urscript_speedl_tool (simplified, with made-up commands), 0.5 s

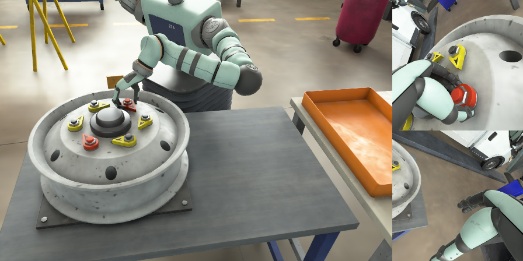R -384 315 1091, 0 100 0, -64 0 -77, 81, tips 13 -10 103, 18 89 104, 3 90 105. L -196 594 856, -1 100 0, 87 1 49, 32, tips 12 -15 104, 17 -60 105, 3 -61 104. Base. Camera 783, 3 63 77, 100 -4 0

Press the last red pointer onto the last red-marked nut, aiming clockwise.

right: speedl(in_tool([0.001, 0.000, 0.000, 0.00, 0.00, 0.00]), a=5)
right: rq_move(0)
right: set_thumb([0.000, 0.000, 0.000])
right: set_index([0.000, 0.000, 0.000])
right: set_middle([0.000, 0.000, 0.000])
left: speedl(in_tool([0.000, 0.000, -0.018, 0.00, 0.00, 0.00]), a=5)
left: rq_move(199)
left: set_thumb([-0.003, 0.020, 0.011])
left: set_index([0.001, -0.013, 0.007])
left: set_middle([-0.002, -0.007, 0.003])
set_base([0.000, 0.000, 0.000])
